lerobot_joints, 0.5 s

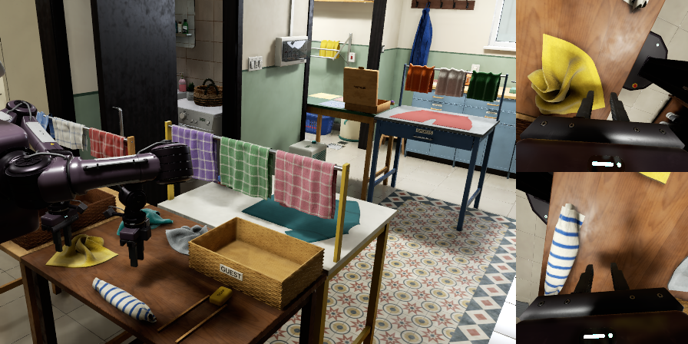R joints 98 41 -117 118 -68 -5 49, 387 -152 88, 0 0 -100, 90 44 0, 32. L joints 93 31 -113 131 -72 -12 113, 292 98 87, 0 0 -100, -96 -28 0, 30. Torso joints 754. Base. Camera -387 -1185 839, 75 56 -34, 61 -79 3
{"right_j1.pos": 98.3, "right_j2.pos": 40.5, "right_j3.pos": -116.8, "right_j4.pos": 118.0, "right_j5.pos": -68.0, "right_j6.pos": -4.5, "right_j7.pos": 49.1, "right_grip.pos": 29, "left_j1.pos": 93.1, "left_j2.pos": 31.4, "left_j3.pos": -112.9, "left_j4.pos": 131.1, "left_j5.pos": -71.8, "left_j6.pos": -11.9, "left_j7.pos": 113.3, "left_grip.pos": 27, "t1.pos": 753.8, "forward.pos": 0.0, "left.pos": 0.0, "turn_left.pos": 0.0}

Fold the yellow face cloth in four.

{"right_j1.pos": 97.0, "right_j2.pos": 29.4, "right_j3.pos": -115.2, "right_j4.pos": 111.4, "right_j5.pos": -67.4, "right_j6.pos": -2.2, "right_j7.pos": 36.5, "right_grip.pos": 29, "left_j1.pos": 92.2, "left_j2.pos": 34.9, "left_j3.pos": -114.2, "left_j4.pos": 131.9, "left_j5.pos": -71.3, "left_j6.pos": -13.8, "left_j7.pos": 115.0, "left_grip.pos": 27, "t1.pos": 753.8, "forward.pos": 0.1, "left.pos": -0.2, "turn_left.pos": 0.0}
